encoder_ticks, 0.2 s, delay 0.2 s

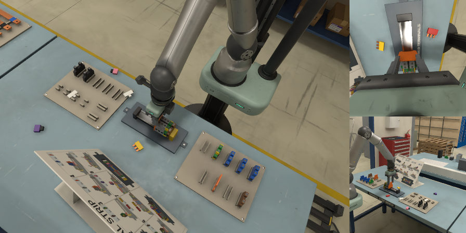R joints 44 20 31 123 -15 41 -93, 430 -120 89, 0 0 -100, -100 0 0, 43. Torso joints 474. Base. Camera 816 75 840, -48 -17 -86, -51 85 12
2550,2276,2400,3447,1872,2513,991,43,474,0,0,2048

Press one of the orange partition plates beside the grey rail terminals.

2541,2292,2392,3450,1859,2495,1002,33,473,0,0,2048
